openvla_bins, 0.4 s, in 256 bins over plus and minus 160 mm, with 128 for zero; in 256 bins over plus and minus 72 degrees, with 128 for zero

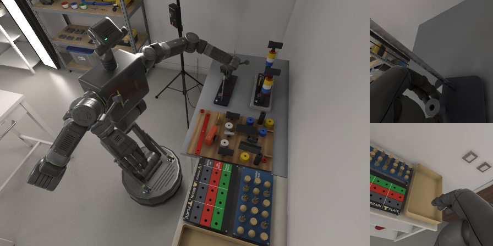R -185 117 776, 5 62 79, 84 40 -36, 96, tips 15 -12 123, 21 106 124, 4 106 125, -13 107 122, -28 104 102. L 311 -344 1608, 4 61 79, 20 77 -60, 20, tips 14 -27 124, 24 -63 126, 5 -62 126, -10 -43 56, -22 -42 51. Base. Camera 1126, -5 -61 -79

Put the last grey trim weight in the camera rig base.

128 128 128 128 128 128 255 128 128 128 128 128 128 128 128 128 128 128 128 128 128 128 128 131 133 128 128 128 14 128 128 128 128 128 128 128 128 128 128 128 128 128 128 128 128 128 128
